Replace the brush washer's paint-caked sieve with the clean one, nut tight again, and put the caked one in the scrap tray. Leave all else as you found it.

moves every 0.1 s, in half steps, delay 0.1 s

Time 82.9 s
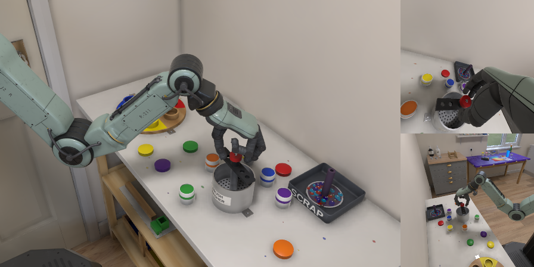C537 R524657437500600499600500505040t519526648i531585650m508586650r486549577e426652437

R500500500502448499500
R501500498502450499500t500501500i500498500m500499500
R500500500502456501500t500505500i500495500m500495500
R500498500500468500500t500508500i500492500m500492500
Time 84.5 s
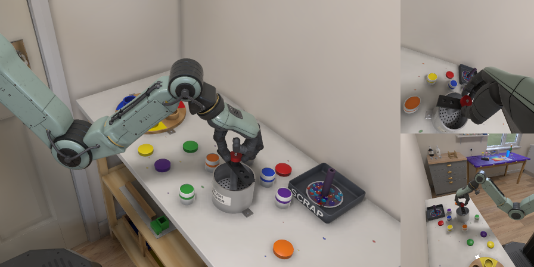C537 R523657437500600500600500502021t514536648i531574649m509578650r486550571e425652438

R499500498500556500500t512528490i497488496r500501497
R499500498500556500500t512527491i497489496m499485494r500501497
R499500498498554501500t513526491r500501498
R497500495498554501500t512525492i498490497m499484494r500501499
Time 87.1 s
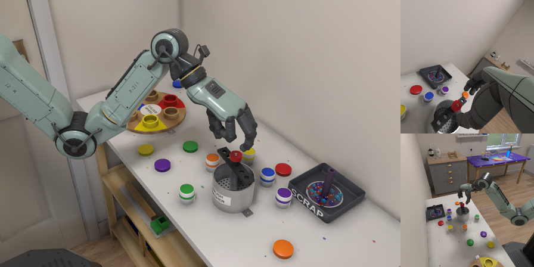C537 R518642437525597499577479439060t519517648i531596650m508597650r486548579e419656447

R471474500500500471500
R479482500499500481500
R485488502499498489500
R489492501500498494500
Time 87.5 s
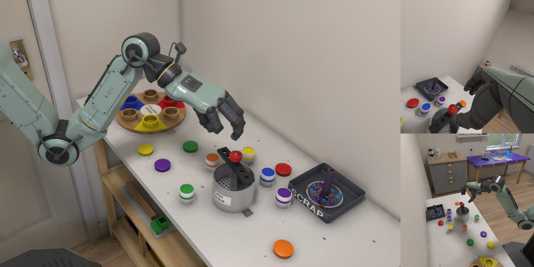C537 R514637437540591498573467440060t519517648i531596650m508596650r486548580e410660447

R494494500499500496500
hold
hold
R500500500
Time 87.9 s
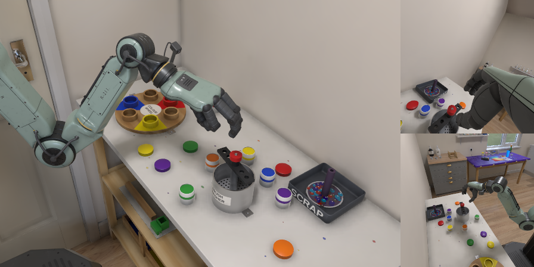C537 R513636437542591498572465440061t519517648i531596650m508596650r486548580e409661447

hold
hold
hold
hold
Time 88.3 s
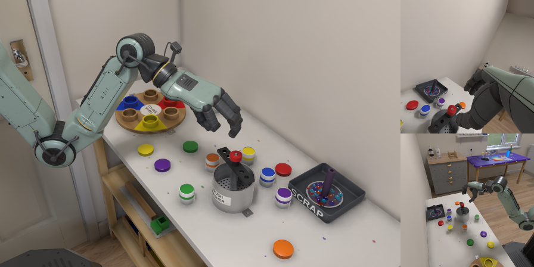C537 R513636437542591498572465440061t519517648i531596650m508596650r486548580e409661447

hold
hold
hold
hold
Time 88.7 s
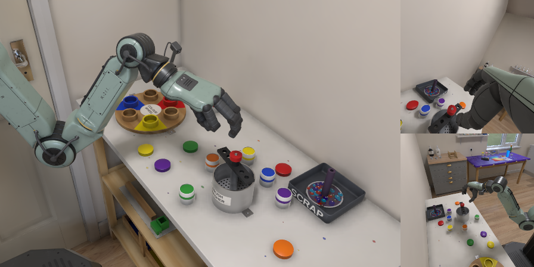C537 R513636437542591498572465440061t519517648i531596650m508596650r486548580e409661447

done
